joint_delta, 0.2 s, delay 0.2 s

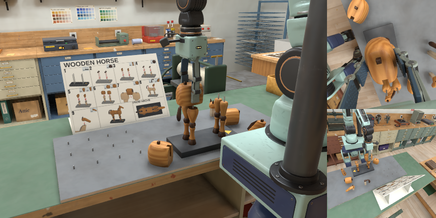R joints -4 8 10 124 -2 48 105, 387 84 206, 0 0 -100, 100 0 0, 58. Torso joints 430. Base. Camera -340 495 479, 85 -37 -37, -41 -91 -2

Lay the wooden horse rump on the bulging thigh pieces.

R499510499508498482501490 B500500500
